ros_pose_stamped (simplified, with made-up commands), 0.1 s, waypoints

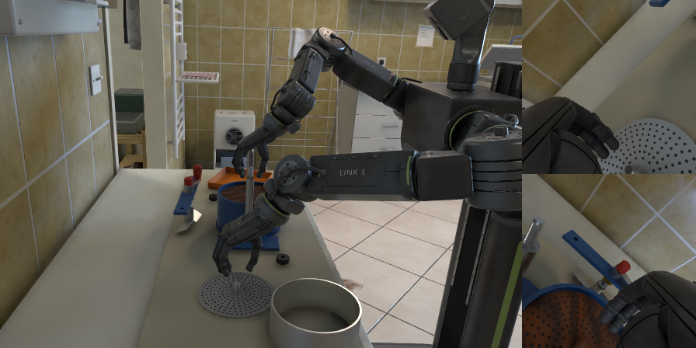R 536 39 949, 0 0 -100, 100 0 0, 26, tips 13 20 104, 18 59 105, 3 58 106, -11 59 103, -24 61 92. L 552 324 868, 0 0 -100, -100 0 0, 25, tips 13 -20 104, 18 -58 106, 3 -58 105, -11 -60 102, -23 -61 92. Base. Camera 538 997 1275, -3 -95 -32, -100 1 4
right_pose: {position: {x: 0.5359, y: 0.0394, z: 0.9489}, orientation: {x: 0.707, y: 0.707, z: 0.002, w: 0.000}}
right_gripper: {position: 0.0257}
right_thumb: {thumb_x: 0.0126, thumb_y: 0.0203, thumb_z: 0.1042}
right_index: {index_x: 0.0177, index_y: 0.0587, index_z: 0.1051}
right_middle: {middle_x: 0.0034, middle_y: 0.0583, middle_z: 0.1056}
right_ring: {ring_x: -0.0107, ring_y: 0.0595, ring_z: 0.1026}
right_little: {little_x: -0.0236, little_y: 0.0609, little_z: 0.0917}
left_pose: {position: {x: 0.5517, y: 0.3237, z: 0.8683}, orientation: {x: 0.707, y: -0.707, z: 0.002, w: 0.000}}
left_gripper: {position: 0.0254}
left_thumb: {thumb_x: 0.0125, thumb_y: -0.0202, thumb_z: 0.1042}
left_index: {index_x: 0.0177, index_y: -0.0582, index_z: 0.1056}
left_middle: {middle_x: 0.0030, middle_y: -0.0583, middle_z: 0.1053}
left_ring: {ring_x: -0.0109, ring_y: -0.0595, ring_z: 0.1025}
left_little: {little_x: -0.0231, little_y: -0.0606, little_z: 0.0918}
base: {forward: 0.0000, left: 0.0000, turn_left: 0.000}

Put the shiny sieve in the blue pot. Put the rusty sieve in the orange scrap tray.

right_pose: {position: {x: 0.5367, y: 0.0395, z: 0.9392}, orientation: {x: 0.705, y: 0.709, z: 0.003, w: -0.001}}
right_gripper: {position: 0.0232}
right_thumb: {thumb_x: 0.0126, thumb_y: 0.0223, thumb_z: 0.1042}
right_index: {index_x: 0.0177, index_y: 0.0567, index_z: 0.1051}
right_middle: {middle_x: 0.0034, middle_y: 0.0563, middle_z: 0.1046}
right_ring: {ring_x: -0.0107, ring_y: 0.0565, ring_z: 0.1026}
right_little: {little_x: -0.0226, little_y: 0.0579, little_z: 0.0917}
left_pose: {position: {x: 0.5529, y: 0.3256, z: 0.8584}, orientation: {x: 0.707, y: -0.707, z: 0.002, w: 0.000}}
left_gripper: {position: 0.0227}
left_thumb: {thumb_x: 0.0126, thumb_y: -0.0222, thumb_z: 0.1042}
left_index: {index_x: 0.0177, index_y: -0.0562, index_z: 0.1056}
left_middle: {middle_x: 0.0030, middle_y: -0.0563, middle_z: 0.1053}
left_ring: {ring_x: -0.0109, ring_y: -0.0565, ring_z: 0.1025}
left_little: {little_x: -0.0231, little_y: -0.0586, little_z: 0.0918}
base: {forward: -0.0002, left: 0.0005, turn_left: 0.000}
